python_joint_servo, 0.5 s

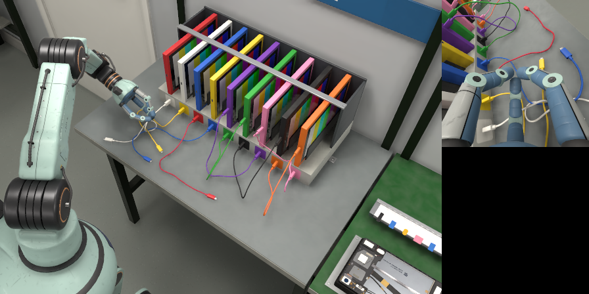R joints -38 59 75 -50 93 -54, 459 150 102, 3 -90 -44, -44 38 -82, 6, tips 0 -11 147, 9 5 147, -9 6 146. Torso joints 281. Base. Camera -179 -655 1205, 48 38 -79, 61 -79 -1
arm.servo_j([-0.659, 1.025, 1.317, -0.874, 1.616, -0.944])
arm.gripper.move(0.006)
arm.move_thumb(0.000, -0.011, 0.147)
arm.move_index(0.009, 0.005, 0.147)
arm.move_middle(-0.009, 0.006, 0.146)
torso.move(0.281)
base.move(0.000, 0.000, 0.000)

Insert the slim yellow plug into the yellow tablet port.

arm.servo_j([-0.594, 1.003, 1.318, -0.719, 1.554, -0.681])
arm.move_middle(-0.010, 0.005, 0.147)
